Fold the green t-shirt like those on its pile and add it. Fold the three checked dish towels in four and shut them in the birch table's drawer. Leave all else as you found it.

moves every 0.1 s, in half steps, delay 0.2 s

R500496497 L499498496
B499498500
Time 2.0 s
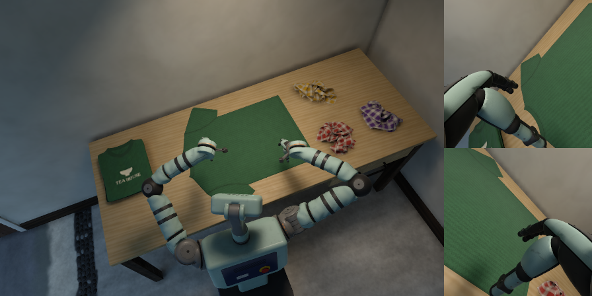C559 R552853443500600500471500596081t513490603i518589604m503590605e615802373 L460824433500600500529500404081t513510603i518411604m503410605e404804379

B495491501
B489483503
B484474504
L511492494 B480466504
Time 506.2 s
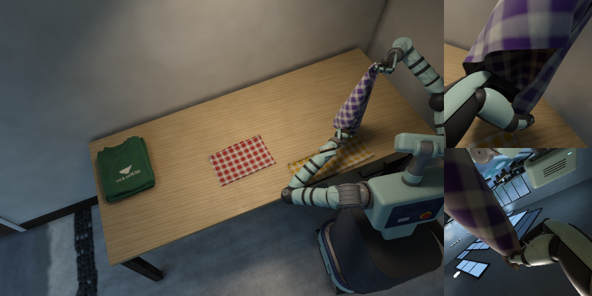C559 R643758486404479482518500402000t512536605i518541605m502542607e719793464 L642858473596523519519500402019t513479604i518447606m504447605e557882396

Lt500496500i500506500m500505500
Lt500496500i500506500m500505500
Lt499496500i500506499m500505500
Lt499496500i500507499m500505500
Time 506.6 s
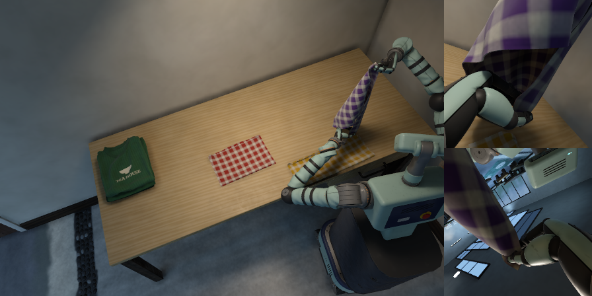C559 R643758487404479482518500402000t512536605i518541605m502542607e719793464 L642858473596523519519500402008t513474604i518454606m504453605e557882396

Lt500496500i500504499m500505500
Lt500495500i500504499m500505500
Lt500495500m500505500
Lt500494500
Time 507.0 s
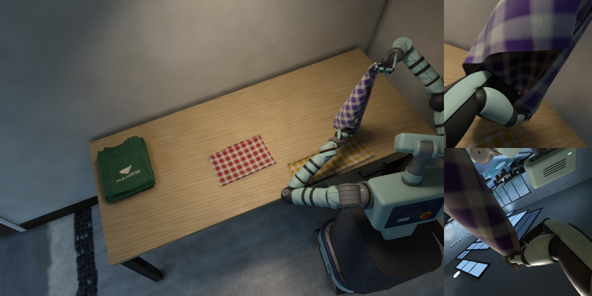C559 R643758487404479482518500402000t512536605i518541605m502542607e719793464 L642858473596523519519500402000t513471605i518459605m504459606e557882396

Lt500493499
Lt501491497i499506498m500504498
Lt502479492i498513494m501508496
Lt504469485i497520489m501512493
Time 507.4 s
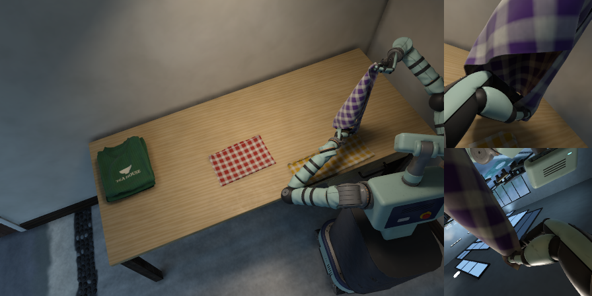C559 R643758487404479482518500402000t512536605i518541605m502542607e719793464 L642858473596523519519500402000t512469605i518459605m503460606e557882396

Lt504467483i497521488m500512493
Lm499512492
hold
hold
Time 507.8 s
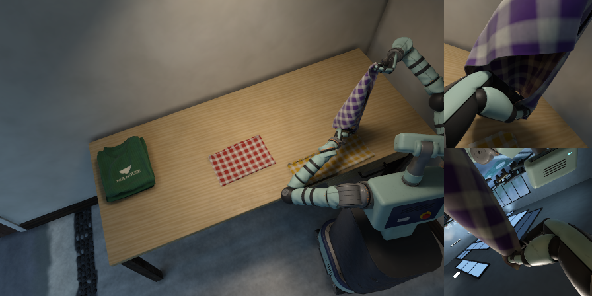C559 R643758487404479482518500402000t512536605i518541605m502542607e719793464 L642858473596523519519500402000t513467605i518461605m504463605e557882396

Lm501509494
hold
hold
hold
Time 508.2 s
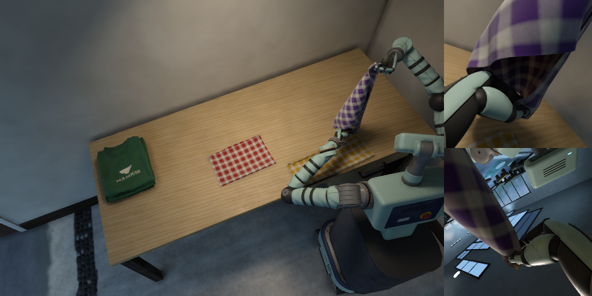C559 R643758487404479482518500402000t512536605i518541605m502542607e719793464 L642858473596523519519500402000t513466605i518461605m504464604e557882396

hold
hold
hold
hold
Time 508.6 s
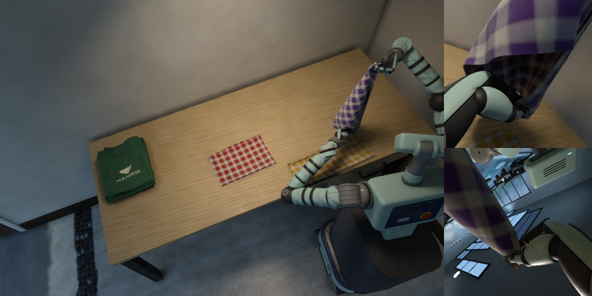C559 R643758487404479482518500402000t512536605i518541605m502542607e719793464 L642858473596523519519500402000t513466605i518461605m503464604e557882396

hold
hold
R504498496497502500500 L499496496
R504498501490510501500 L476490490499500504500
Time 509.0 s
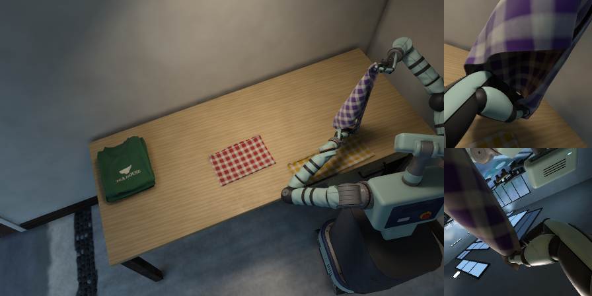C559 R643758487404479482518500402000t512536605i518541605m502542607e719793464 L642858473596523519519500402000t513466605i518461605m503464604e557882396

R506498506483516503500 L452484486497500509500
R509498508479520502500 L443480483499502510500
R510498510477522500500 L443478483499502510500
R510498510479522502500e554502497 L448478485497500511500
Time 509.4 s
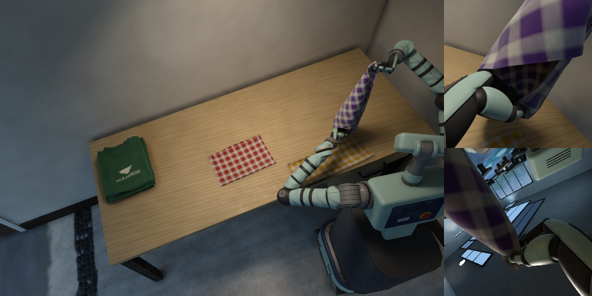C559 R643758489403477495507489401000t512536605i518541605m502542607e730794465 L633856470594528518519500402000t513466605i518460605m503464604e549871390

R510498510480522503500 L453478488497500511500
R510498510479522502500 L456474490500502511500
R513498510476520502500 L462472493500502511500
R513496510476520502500 L466470495502502516500
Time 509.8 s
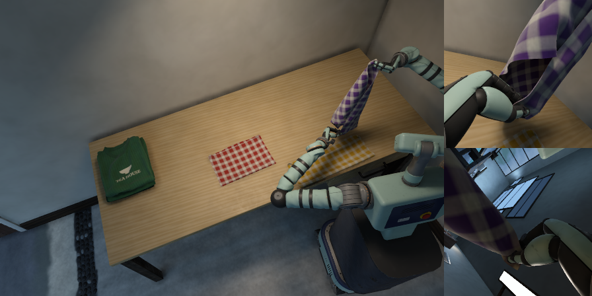C559 R645758492404477516491473404000t512536605i518541605m502542607e742795464 L622851468592536517518500402000t513466605i518460605m503464604e541854381

R514496511475518500500 L469468495503502517500
R516496513475516500500 L472464495506502517500
R517496511475516500500 L473460496506502517500
R517496511475516500500 L475460497504504518500
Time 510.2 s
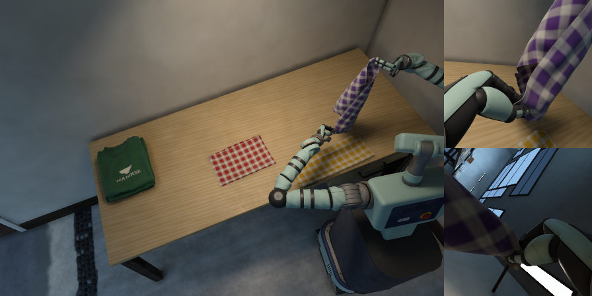C559 R648758496408482535477453415000t512536605i518541605m502542607e750796463 L614844467586547517516505401000t513466604i518460605m504464604e539842377

R518496513475516500500 L477458497504504518500
R520496511475516500500 L480458497506502517500
R521496510475516500500 L482458499506502517500
R521496507475516500500 L482460499504502518500t504471484
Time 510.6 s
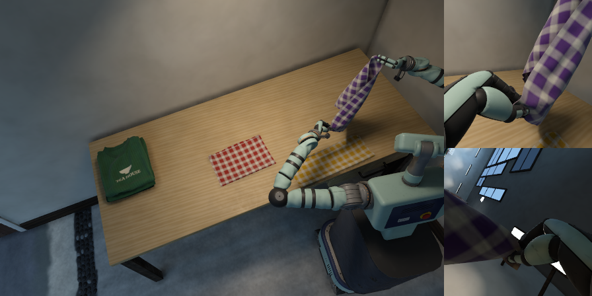C559 R651758500412489547469439427000t512536605i518541605m502542607e756796461 L609837467581557517513510401000t513465604i518460605m503464604e539835376

R523498505475516500500e521500490 L482462502504502518500
R523500505473516499500 L483464500507500518500
R523502505473514496500 L486464500509500520500
R524504504472512495500 L484464502507498521500
